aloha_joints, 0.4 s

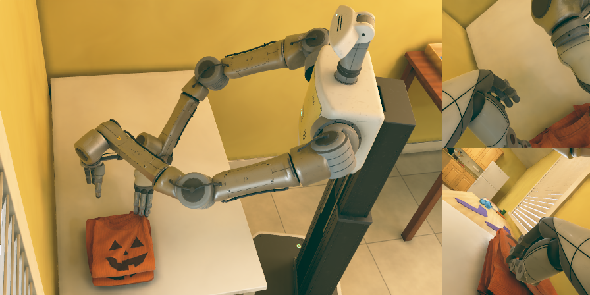R joints 62 19 -105 58 21 36 38, 605 141 859, 3 56 -83, -11 83 55, 0, tips 19 53 130, 26 59 135, 6 59 134, -11 54 132. L joints 60 19 -40 56 61 -82 -38, 758 126 948, -10 32 -94, -28 90 34, 67, tips 12 -9 134, 25 -92 136, 6 -92 135, -11 -92 132. Torso joints 842. Base. Camera 473 1230 2365, -6 -69 -72, -99 -5 12
[1.052, 0.334, -0.692, 0.981, 1.063, -1.435, -0.659, 0.64, 0.012, -0.009, 0.134, 0.025, -0.092, 0.136, 0.006, -0.092, 0.135, -0.011, -0.092, 0.132, 1.077, 0.324, -1.826, 1.016, 0.361, 0.624, 0.661, 0.00, 0.019, 0.053, 0.130, 0.026, 0.059, 0.135, 0.006, 0.059, 0.134, -0.011, 0.054, 0.132, 0.842, 0.000, 0.000, 0.000]

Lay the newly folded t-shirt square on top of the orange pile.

[1.052, 0.333, -0.692, 0.981, 1.063, -1.434, -0.659, 0.64, 0.012, -0.009, 0.134, 0.025, -0.092, 0.136, 0.006, -0.093, 0.135, -0.011, -0.092, 0.131, 1.098, 0.335, -1.850, 1.024, 0.396, 0.645, 0.653, 0.00, 0.021, 0.077, 0.116, 0.021, 0.038, 0.125, 0.006, 0.049, 0.130, -0.011, 0.054, 0.132, 0.842, 0.000, 0.000, 0.000]
